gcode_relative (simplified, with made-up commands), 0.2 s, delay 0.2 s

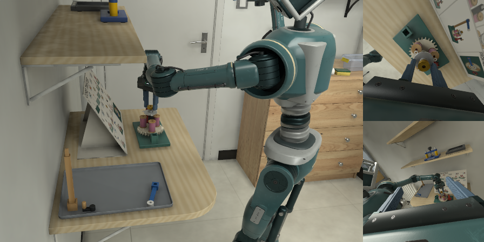R 355 -270 572, 27 96 -7, 95 -28 -12, 110. L 550 139 144, 0 0 -100, 100 -4 0, 38. Base. Camera -305 1224 729, 49 -76 -43, -83 -56 4

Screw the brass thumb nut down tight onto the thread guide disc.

T2 G91 G1 X0.6 Y-0.6 Z-0.1 A0.1 B-0.2 C1.8 S23.3
